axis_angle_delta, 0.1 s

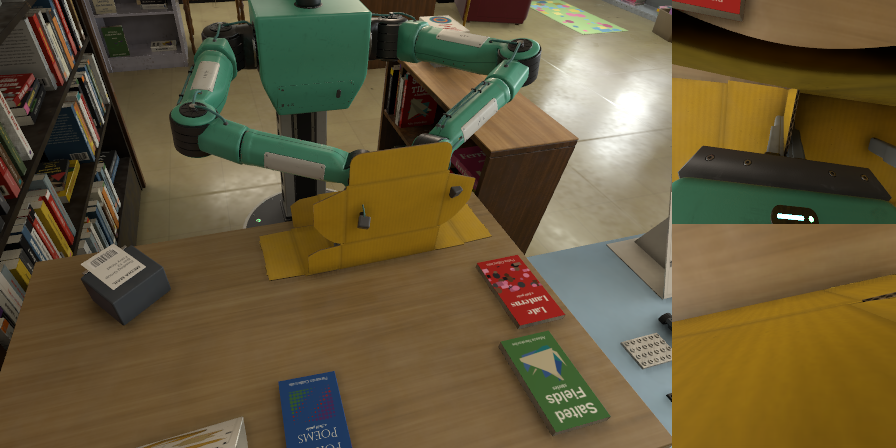R 635 -8 17, 1 1 -100, 1 -100 -1, 84. L 643 175 17, 29 0 -96, 0 -100 0, 3. Base. Camera 1338 -258 750, -71 20 -67, 25 97 3

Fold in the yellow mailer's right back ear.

right position: 0.6 -3.6 1.2; rotation: 0.95 -0.25 -0.16 7.2; gripper: 6.7
left position: 0.3 0.1 -2.4; rotation: -0.10 0.99 0.01 0.7; gripper: 0.0
base: 0.0 0.0 0.0
